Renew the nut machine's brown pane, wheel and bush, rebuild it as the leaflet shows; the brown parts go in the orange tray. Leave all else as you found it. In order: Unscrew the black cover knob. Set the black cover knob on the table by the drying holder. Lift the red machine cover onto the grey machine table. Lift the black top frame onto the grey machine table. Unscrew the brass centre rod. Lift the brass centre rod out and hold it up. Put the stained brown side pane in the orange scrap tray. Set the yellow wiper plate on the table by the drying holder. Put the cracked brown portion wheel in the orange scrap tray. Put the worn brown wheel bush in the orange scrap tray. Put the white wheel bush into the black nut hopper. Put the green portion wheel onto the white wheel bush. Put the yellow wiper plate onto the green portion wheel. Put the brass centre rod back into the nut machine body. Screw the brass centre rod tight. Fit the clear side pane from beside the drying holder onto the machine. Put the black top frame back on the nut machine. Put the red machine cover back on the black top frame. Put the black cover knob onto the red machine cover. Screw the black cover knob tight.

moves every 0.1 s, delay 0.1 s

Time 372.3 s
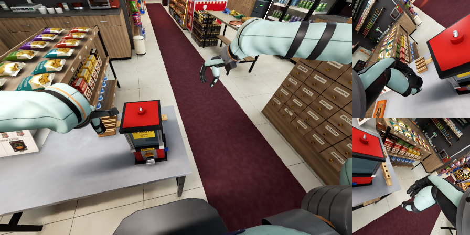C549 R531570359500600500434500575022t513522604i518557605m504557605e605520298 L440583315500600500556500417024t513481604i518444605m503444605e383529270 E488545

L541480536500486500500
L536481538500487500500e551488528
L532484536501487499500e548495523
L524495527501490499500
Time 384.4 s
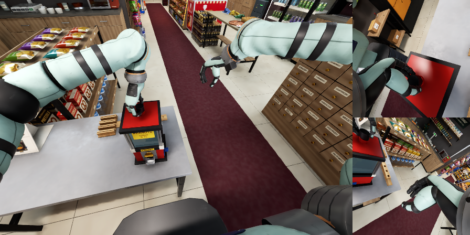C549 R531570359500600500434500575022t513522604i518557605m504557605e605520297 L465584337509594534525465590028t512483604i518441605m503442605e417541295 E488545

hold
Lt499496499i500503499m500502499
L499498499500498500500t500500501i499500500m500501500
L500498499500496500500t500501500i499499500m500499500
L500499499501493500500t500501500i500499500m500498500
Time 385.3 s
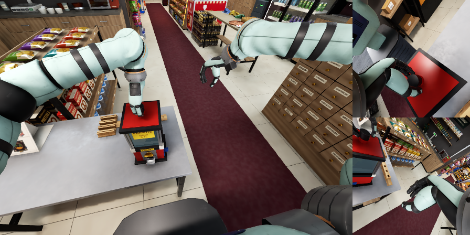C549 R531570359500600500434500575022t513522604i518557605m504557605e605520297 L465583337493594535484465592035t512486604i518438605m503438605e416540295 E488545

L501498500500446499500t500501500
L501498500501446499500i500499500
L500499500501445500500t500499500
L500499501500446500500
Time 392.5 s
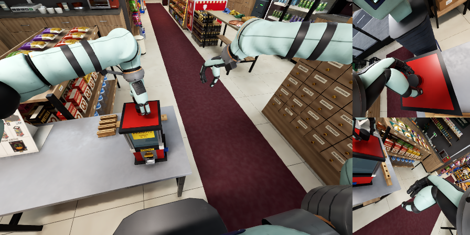C549 R531570359500600500434500575022t513522604i518557605m504557605e605520297 L466584337474593524433464565039t512487605i518435605m504435606e413535293 E488545

L500499502500446500500
L500499502500445499500
L499498501501445499500
L498498501501445500500e494477491
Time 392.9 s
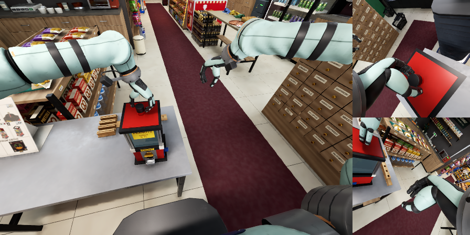C549 R531570359500600500434500575022t513522604i518557605m504557605e605520297 L466584338464593497407464493039t513486605i518435605m504435606e408531290 E488545

L498498501500445500500
L498498501500445499500
L497499500501445499500
L497498500501445500500
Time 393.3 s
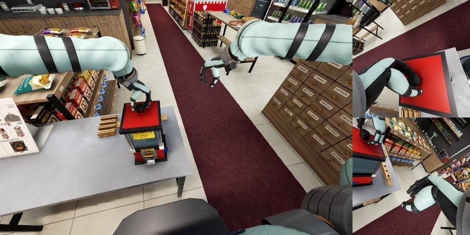C549 R531570359500600500434500575022t513522604i518557605m504557605e605520298 L465584338478593471444464426039t513486605i518435605m504435606e407520287 E488545

L497498500500445500500
L497498499500445500500e524472496
L497498498501445500500
L497498498501445501500
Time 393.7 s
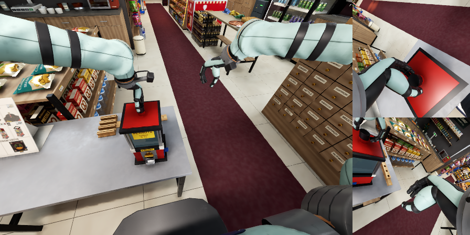C549 R531570359500600499434500575022t513522604i518557605m504557605e605520297 L465584338508593465518464409039t513486605i518435605m504435606e414508284 E488545

L497498497500445501500
L497498496500445500500e528489500
L498498496500445500500e526494502
L498499496500445500500
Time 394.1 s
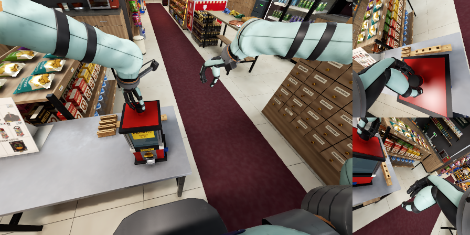C549 R531570359500600500434500575022t513522604i518557605m504557605e605520297 L465584338532593483581464454039t513486605i518435605m504435606e426499283 E488545

L499499496500449501500
L500499497500469501500
L500498498500490500500
hold
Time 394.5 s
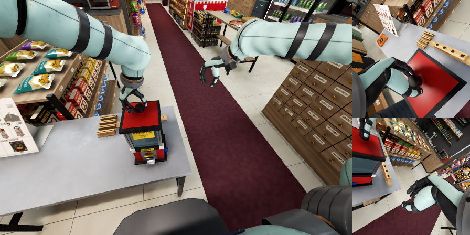C549 R531570359500600500434500575022t513522604i518557605m504557605e605520297 L465584338535593503593464507039t513486605i518435605m504435606e436498283 E488545

hold
Lt500496500i500503500m500503500
Lt500494500i500505500m500506500
Lt500494500i500505500
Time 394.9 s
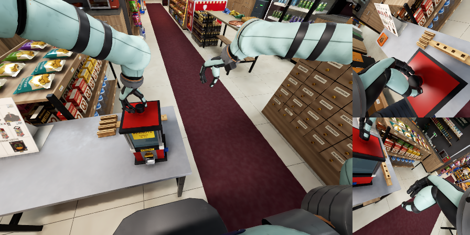C549 R531570359500600500434500575022t513522604i518557605m504557605e605520298 L465584338536593503593464507036t513485605i518436605m504436606e436498283 E488545

Lt500500499i500505500m500506500
Lt500501500i499500500m500503500
Lt500493499i499503499m500502499
Lt501487498i499506499m500502499
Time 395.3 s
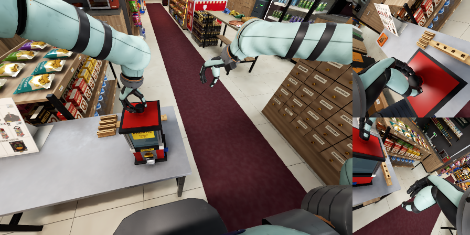C549 R531570359500600500434500575022t513522604i518557605m504557605e605520297 L465584338536593503593464507032t513485605i518439605m504441606e436498283 E488545

Lt501483496i500508498m500504498
L499499499500504500500
L499499500500524500500i500508498m500505498
L499499500500545500500t500488498i500507499
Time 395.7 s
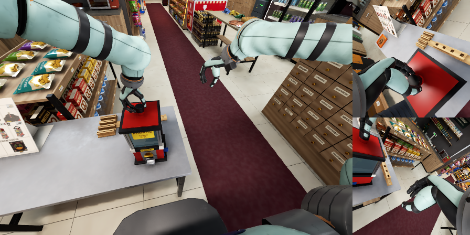C549 R531570359500600500434500575022t513522604i518557605m504557605e605520297 L465584338535594500594465500028t513481604i518440605m503441605e436498283 E488545

L499499501500555499500t500490498i500506499m500504499
L499499501500557499500t499489498i500507499
L501499501500557499500t499487497i499508498
L502499501500557499500t499485497
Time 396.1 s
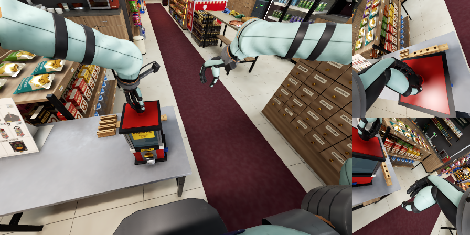C549 R531570359500600500434500575022t513522604i518557605m504557605e605520298 L465584338523593473563465431028t514482605i518440605m503442605e424502284 E488545

L501499500500556499500t498485497
L501499499500556499500m501504499e475526503
L502499499500557499500
L501499498500557499500
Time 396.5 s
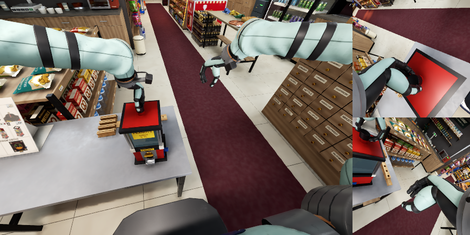C549 R531570359500600500434500575022t513522604i518557605m504557605e605520297 L466583338495593465489464407028t514481605i517440605m503441605e411511285 E488545

L501499497499557499500
L501499497499557499500
L500499497499557499500
L500499496500557500500
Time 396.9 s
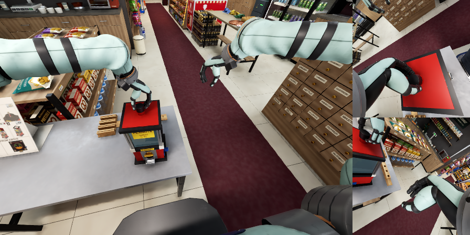C549 R531570359500600500434500575022t513522604i518557605m504557605e605520297 L466583338470593481421464450028t514481605i518440605m504441605e406524287 E488545

L500499496500557500500t497487496i500510498m500505498e509519509
L499499496499557500500
L498499496499557500500
L498499496500557500500
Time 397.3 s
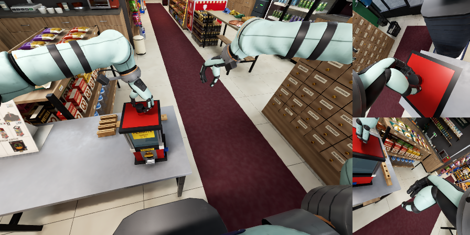C549 R531570359500600500434500575022t513522604i518557605m504557605e605520297 L466584337466593511411465528028t513481604i518440605m503441605e408533291 E488545

L498499496500557501500
L497499497500557501500
L496499497500557501500
L496499498500557501500
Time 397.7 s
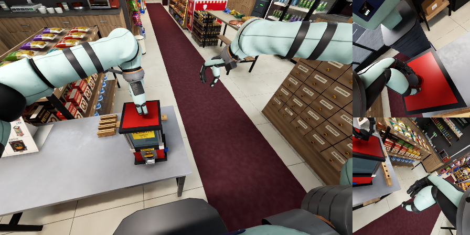C549 R531570359500600500434500575022t513522604i518557605m504557605e605520297 L465584337487593533464464586028t512481604i518440605m503440605e413538293 E488545

L497499499500557501500
L497499499500553501500e505502501
L498499499500532500500
L499499498501511500500
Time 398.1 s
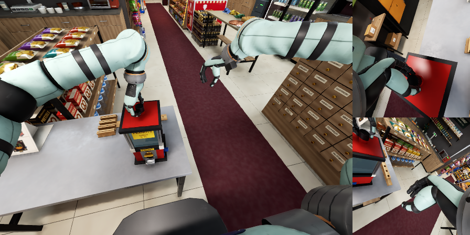C549 R531570359500600500434500575022t513522604i518557605m504557605e605520297 L465584337514594532537465586028t511481604i518441605m503441605e416540295 E488545

Lt501486497i499508498
hold
L500498498500499500500t501489498i500506499m500504499
Lt500496500i500502500m500501500
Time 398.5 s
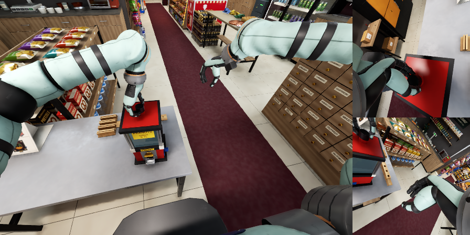C549 R531570359500600500434500575022t513522604i518557605m504557605e605520297 L465584337515593532540464584028t512482604i518441605m503441605e416540295 E488545

L499499498501498500500t499500500i500499500m500499500
L499499498501494500500t499501500i500499500m500499500
L500499499500488500500t500501500i500498500m500498500
L501498499500472500500t500502500i500497500m500497500
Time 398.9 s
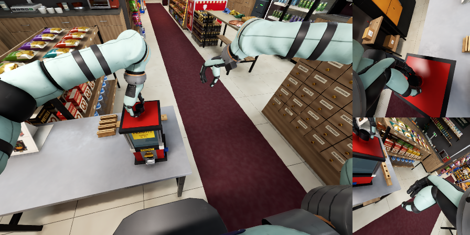C549 R531570359500600500434500575022t513522604i518557605m504557605e605520297 L465584337513593533534464587032t511484605i518440605m503440605e416540295 E488545

L502498498500454500500t500503500i500496500m500496500
L502499499500446500500
L502499500501445500500t501501500
L502498500501445499500
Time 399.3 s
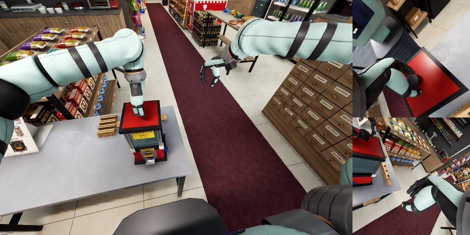C549 R531570359500600500434500575022t513522604i518557605m504557605e605520297 L465584337488593534471464589038t511486605i518436605m503436605e415537294 E488545

L501498500500445499500
L500498500500445499500t501500500m500499500
L500498501500445500500i499499500
L500498502500445500500
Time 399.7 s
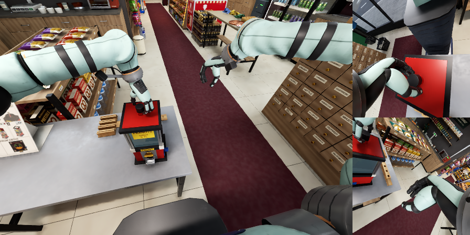C549 R531570359500600500434500575022t513522604i518557605m504557605e605520297 L466584337466593514414464537038t512486605i518435605m503435605e411534292 E488545

L499499502501445499500e490483492
L498499501501445499500
L498498501501445499500
L497498501501445500500
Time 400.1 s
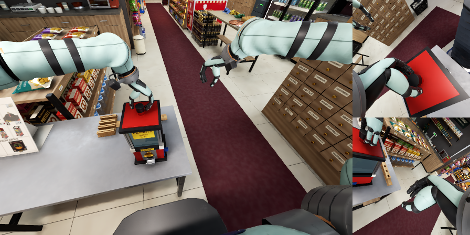C549 R531570359500600500434500575022t513522604i518557605m504557605e605520297 L466584338467593484416464460039t513486605i517435605m503435605e407526288 E488545

L497498500500445500500e508472494
L497498500500445499500
L497498500500445500500
L497498499500445500500
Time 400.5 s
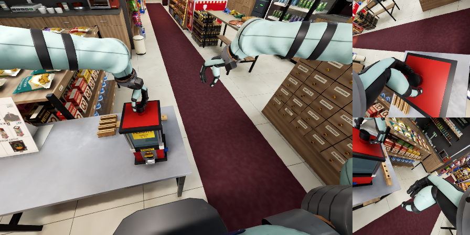C549 R531570359500600500434500575022t513522604i518557605m504557605e605520297 L465584338490593465474464410039t513486605i517435605m503435605e409514285 E488545

L497498498501445500500
L497498498501445500500e531475497
L497498498500444501500
L497498497500445501500e530487500
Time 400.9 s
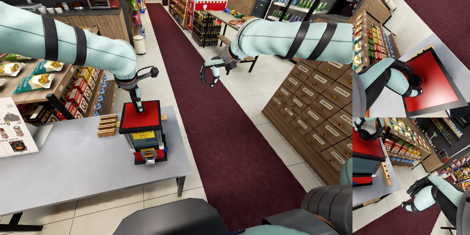C549 R531570359500600500434500575022t513522604i518557605m504557605e605520297 L465584338520593470550464421039t513486605i517435605m503435605e419503283 E488545

L498499496500445501500e524495502
L498499496500445500500
L498499496500449500500
L499498496500469501500
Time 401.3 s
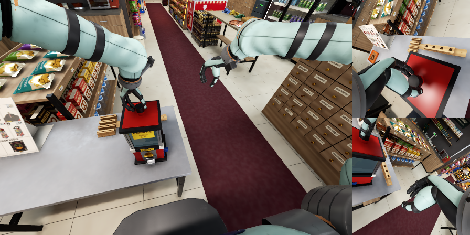C549 R531570359500600500434500575022t513522604i518557605m504557605e605520297 L465584338536593494592464485039t513486605i517435605m503435605e431499283 E488545

L500499497500490501500
hold
L499499499500500500500
Lt500497500i500502500m500503500
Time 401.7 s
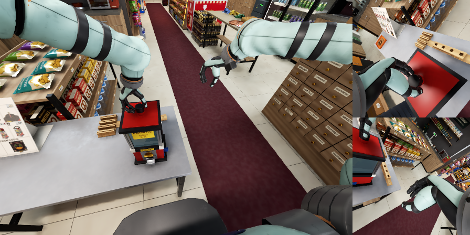C549 R531570359500600500434500575022t513522604i518557605m504557605e605520297 L465584338536593501593464503039t513486605i517435605m503435605e435498283 E488545

Lt500495500i500505500m500505500
Lt500495500
Lt500500499i500504500m500505500
Lt500501500i500504500m500505500
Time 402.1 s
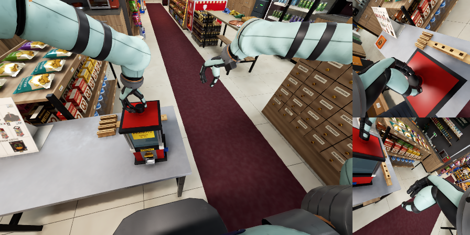C549 R531570359500600500434500575022t513522604i518557605m504557605e605520297 L465584338536593501593464503032t513484605i517439605m503439605e435498283 E488545

Li500504500m500505500
Li500499500m500505500
Lt500495499i500502499m501501499
Lt501489498i500505499m501501499
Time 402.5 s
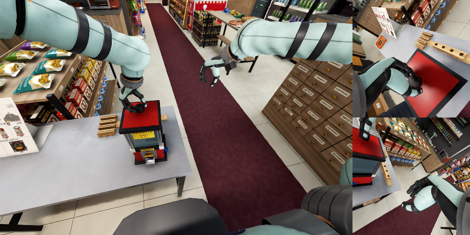C549 R531570359500600500434500575022t513522604i518557605m504557605e605520297 L465584338536593501593464503031t513485605i517441605m503444606e436498283 E488545

Lt501489498
L499498499500504500500m500503499
L499498500500524500500i500506499m500504499
L499498501500546499500t500491499m500505499
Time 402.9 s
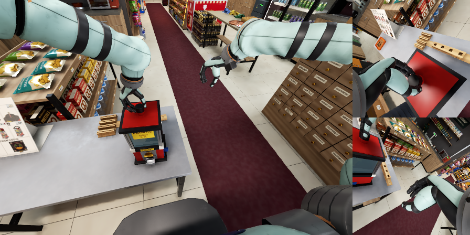C549 R531570359500600500434500575022t513522604i518557605m504557605e605520297 L465584338535594498594465495028t513483604i518441605m503442605e435498283 E488545

L499499502500555499500i500507499
L500499501500556499500t500490498
L501498500500556499500t500488497i500507498
L502498500500556499500t499486497i499508498m500504498
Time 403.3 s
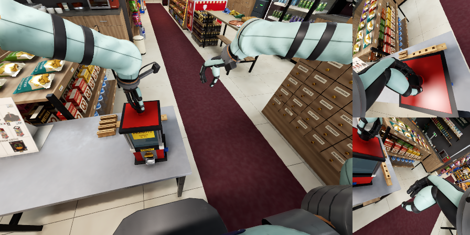C549 R531570359500600500434500575022t513522604i518557605m504557605e605520297 L465584338522593472559464428028t514483604i518442605m503443605e423502284 E488545

L502499499500557499500e473524503
L502499499500557499500m500505498
L502498498500557499500
L501498497500557499500
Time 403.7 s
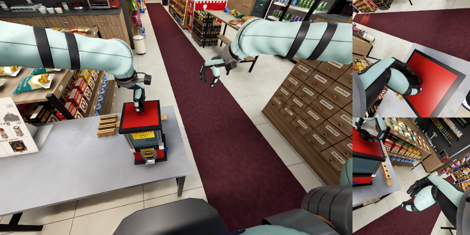C549 R531570359500600500434500575022t513522604i518557605m504557605e605520297 L465584338493593465483464408027t514482604i517442605m503443605e411512285 E488545

L501499497499556499500
L501499497499556500500
L500499496499557500500
L499499496499557500500
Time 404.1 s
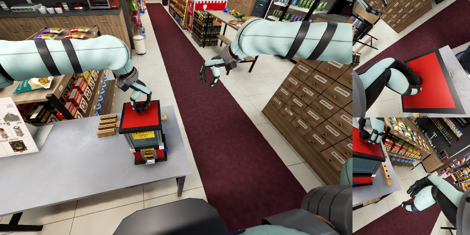C549 R531570359500600500434500575022t513522604i518557605m504557605e605520297 L466584338468593483419464454027t514482604i517441605m503443606e405525287 E488545

L499499496499557500500
L498499495499557500500t497489498i500510498e513514509
L497499496499557500500
L497499496500557500500
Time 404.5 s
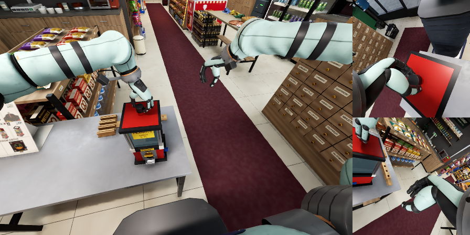C549 R531570359500600500434500575022t513522604i518557605m504557605e605520297 L465584338467593513412464532027t513481604i517441605m503442606e408534291 E488545

L497499496500557501500
L496499497500557501500
L496499498500557501500
L496499499500556501500
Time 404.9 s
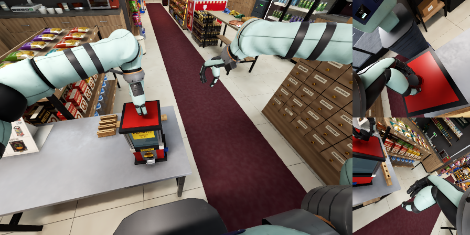C549 R531570359500600500434500575022t513522604i518557605m504557605e605520298 L465584337489593534469464588027t512481604i518441605m503442606e413538294 E488545

L496499499500557501500
L496499500500553501500t501489497e506499502
L498499500500533501500e504495501
hold
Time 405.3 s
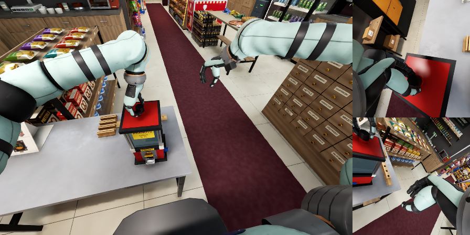C549 R531570359500600500434500575022t513522604i518557605m504557605e605520298 L465584338516593532541464584027t511482604i518442605m503442605e416540295 E488545

hold
L499498499
Lt501491498i500507498m501504498
Lt500497500i500502500m500502500
L499498499501498499500t500501500i500499500m500499500
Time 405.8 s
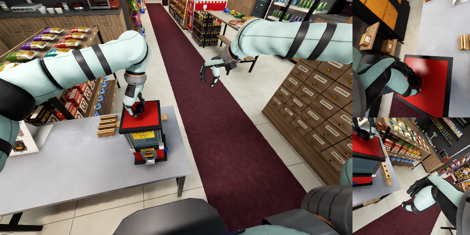C549 R531570359500600500434500575022t513522604i518557605m504557605e605520297 L465584337517594531545465582028t512482604i518442605m503442605e416539295 E488545

L499498499501494499500t500501500i500499500m500499500
L500499498500488500500t500502500i500498500m500498500
L501499498500472500500t500502500i500498500m500498500
L502499498500455500500t501504500i500494500m500494500
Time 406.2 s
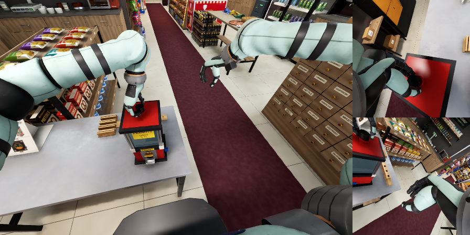C549 R531570359500600500434500575022t513522604i518557605m504557605e605520297 L465584337512593534531464588032t511485604i518439606m503440606e416538295 E488545

L502499498500447500500t501503500m500494500
L502498499500445500500t501501500
L502498500500446499500i500499500m501499500
L501499500500446499500
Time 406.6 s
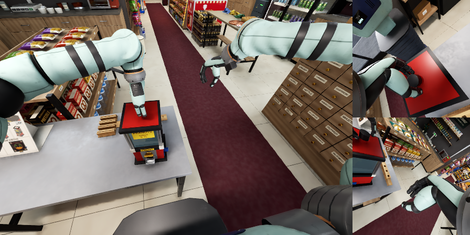C549 R531570359500600500434500575022t513522604i518557605m504557605e605520297 L465584337483593532458464583040t512487604i518434606m503434606e415535294 E488545

L501499500500446500500i500501500
L501498501500446500500
L500498502501446499500
L499498501501446499500
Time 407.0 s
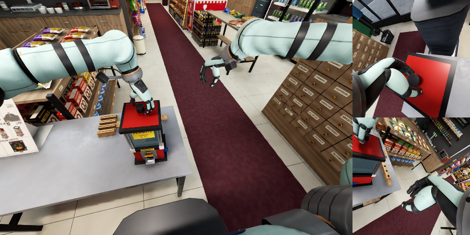C549 R531570359500600500434500575022t513522604i518557605m504557605e605520297 L466584338465593509410464525040t512487604i518435606m504434606e410532291 E488545

L499499501500446500500
L499499501500446500500e499477493
L498498501501446499500
L497498501501446499500
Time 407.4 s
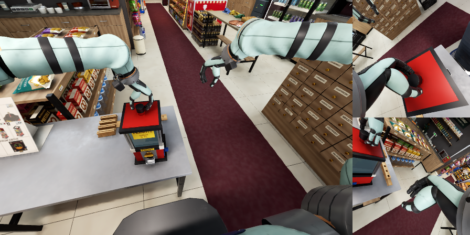C549 R531570359500600500434500575022t513522604i518557605m504557605e605520297 L466584338469593480422463450039t512487604i518435606m504434606e407523288 E488545

L497498500500446500500
L497498500500446500500e518471495
L497498499500446500500
L497498499500445500500
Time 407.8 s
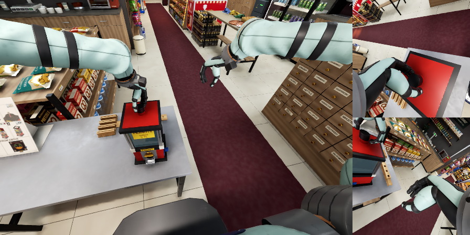C549 R531570359500600500434500575022t513522604i518557605m504557605e605520297 L465584338494593464484464408039t512487604i518435606m504434606e412511285 E488545

L497499498501445500500
L497498497501446501500
L497498497500446501500
L497498497500445500500e520497503
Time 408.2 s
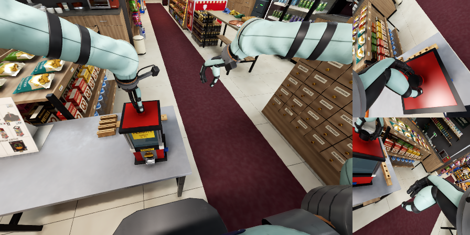C549 R531570359500600500434500575022t513522604i518557605m504557605e605520297 L465584338522593472558464427039t512487604i518435606m504434606e423500283 E488545

L498499496500445500500
L498499496500450501500
L499498497500470501500
L500498498500490500500
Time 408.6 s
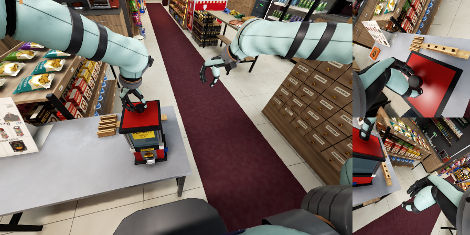C549 R531570359500600500434500575022t513522604i518557605m504557605e605520297 L465584338535593495593464487039t512487604i518435606m504434606e433498283 E488545

hold
L499499498500500500500
hold
Lt500497500i500503500m500503500
